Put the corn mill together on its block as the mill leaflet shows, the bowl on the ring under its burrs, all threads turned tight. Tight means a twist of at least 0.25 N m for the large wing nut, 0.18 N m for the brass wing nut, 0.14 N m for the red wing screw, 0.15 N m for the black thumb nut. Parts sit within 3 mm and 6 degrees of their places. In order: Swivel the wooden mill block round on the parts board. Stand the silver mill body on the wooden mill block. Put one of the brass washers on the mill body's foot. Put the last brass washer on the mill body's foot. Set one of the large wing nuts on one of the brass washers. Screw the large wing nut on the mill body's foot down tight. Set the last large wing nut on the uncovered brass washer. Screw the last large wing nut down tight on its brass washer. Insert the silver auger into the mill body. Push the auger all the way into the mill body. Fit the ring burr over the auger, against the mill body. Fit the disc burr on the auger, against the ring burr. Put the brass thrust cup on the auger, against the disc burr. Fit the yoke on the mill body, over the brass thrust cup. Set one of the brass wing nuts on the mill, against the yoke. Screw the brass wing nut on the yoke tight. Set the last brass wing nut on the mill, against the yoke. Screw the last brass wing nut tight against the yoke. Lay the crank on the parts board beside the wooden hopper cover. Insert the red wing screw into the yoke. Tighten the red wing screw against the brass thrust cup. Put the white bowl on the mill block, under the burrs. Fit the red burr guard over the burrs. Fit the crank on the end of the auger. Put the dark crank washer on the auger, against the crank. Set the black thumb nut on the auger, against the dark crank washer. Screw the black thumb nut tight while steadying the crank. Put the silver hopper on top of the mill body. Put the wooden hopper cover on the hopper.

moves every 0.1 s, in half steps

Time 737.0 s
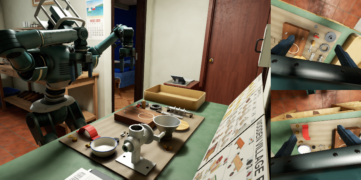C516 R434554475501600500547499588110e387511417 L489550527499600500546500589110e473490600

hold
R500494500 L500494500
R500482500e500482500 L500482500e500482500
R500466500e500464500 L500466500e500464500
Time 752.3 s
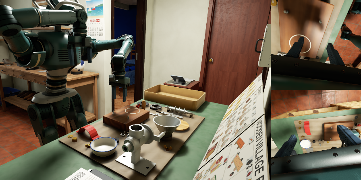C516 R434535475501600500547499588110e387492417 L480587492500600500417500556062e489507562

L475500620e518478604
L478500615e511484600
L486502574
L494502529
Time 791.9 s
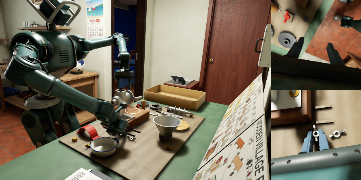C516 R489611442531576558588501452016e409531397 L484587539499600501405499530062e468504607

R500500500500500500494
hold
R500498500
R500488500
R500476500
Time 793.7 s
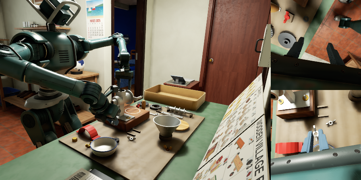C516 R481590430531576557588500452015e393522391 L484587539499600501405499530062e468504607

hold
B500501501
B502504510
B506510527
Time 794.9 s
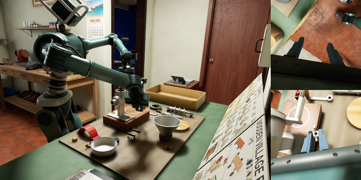C516 R508590470516576563597501474015e433522411 L486587577499600500400499507062e455504638

hold
hold
hold
hold
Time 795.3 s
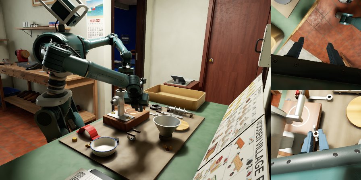C516 R508590469517576563597500474015e432522410 L486587576499600500400499507062e455504638

hold
R494500495494474499500
R487500491489448499500
R483500489488434501500
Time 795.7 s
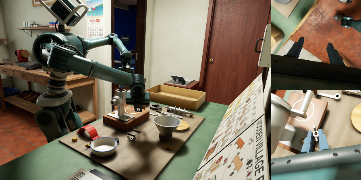C516 R506590468503579561600499497015e435522412 L486587576499600501400499507062e455504638

R482500486490432502500
R482498486493432501500
R484498487496434503500
R484498487503434504500e552502543
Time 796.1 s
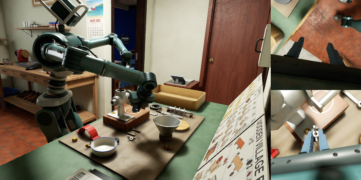C516 R503590465474581552590500544015e445523419 L486587576499600501400499507062e455504638

R485498485506434505500
R482498486508436506500
R477502492510442507500
R467514507506462505500
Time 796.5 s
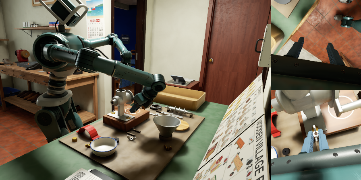C516 R499590463450577541563499578015e454525428 L486587576499600501400499507062e455504638

R459524522504482502500
R470520518
R487508507
hold
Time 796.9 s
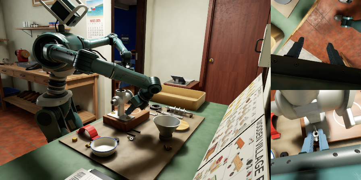C516 R493593466449576539559499580015e453526426 L486587576499600501400499507062e455504638

hold
R502508501499500502500
R504518502
R502522501
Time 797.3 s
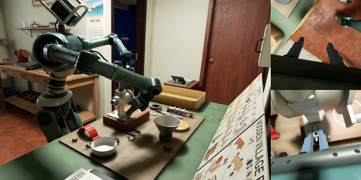C516 R494595466448576539559499580015e454527427 L486587576499600501400499507062e455504638

R500518500
R500512500
hold
R502504501
hold
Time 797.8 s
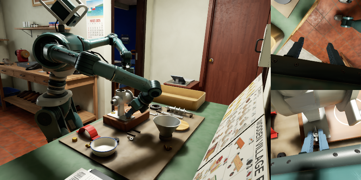C516 R494597466448576539559500580015e454528428 L486587576499600500400499507062e455504638

R502504501498500499525
hold
hold
hold
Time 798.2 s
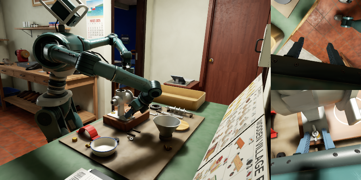C516 R494598466448576538559500581037e454528428 L486587576499600501400499507062e455505638

hold
hold
R503498499500502500513
R511490492500506500500
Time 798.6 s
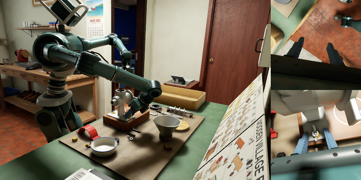C516 R494598466448576539560500580045e454528428 L486587576499600501400499507062e455504638

R516484486495512502512
R515488485487528504500
R506496488480542508504e486480484
R502500488475550509500e480480478
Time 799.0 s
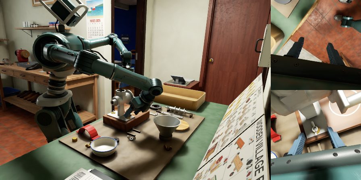C516 R497595463453578541573508567061e453526427 L486587576499600500400499507062e455504638

R504502488475554509504e476482476
R504504488475554509500
R504502488475554509504
R502502488475554509500
